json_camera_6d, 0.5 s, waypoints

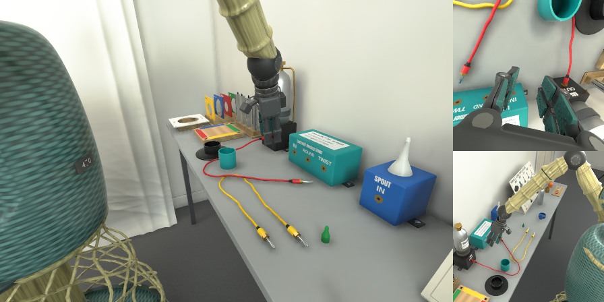R 140 -57 728, 19 73 66, -12 -65 75, 44. Camera 365, -7 -92 -39
{"arm": {"position": [0.140, -0.057, 0.728], "rotation": [-0.974, 0.223, 0.038, -0.120, -0.649, 0.751], "gripper": 0.044}}

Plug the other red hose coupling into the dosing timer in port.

{"arm": {"position": [0.157, 0.031, 0.617], "rotation": [-0.898, 0.166, 0.407, 0.227, -0.619, 0.752], "gripper": 0.044}}
